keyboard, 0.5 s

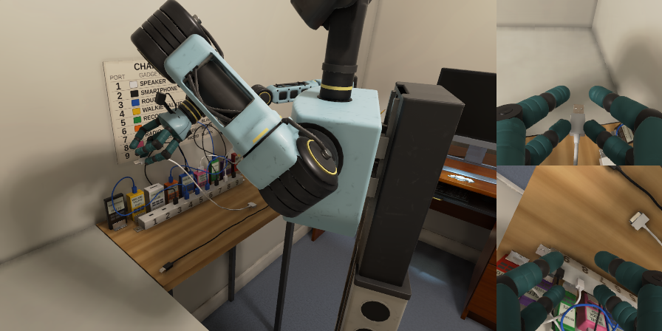R 31 436 1024, -9 100 1, -11 0 -99, 27, tips 19 -22 131, 19 22 131, -19 22 131, -19 -22 131. L -239 288 673, -69 56 -45, -61 -12 79, 16, tips 19 16 131, 19 -16 131, -19 -16 131, -19 12 130. Base. Camera 579, 2 42 91, 100 -5 0

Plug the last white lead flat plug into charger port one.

L> r76 w24 i4 e5 x1
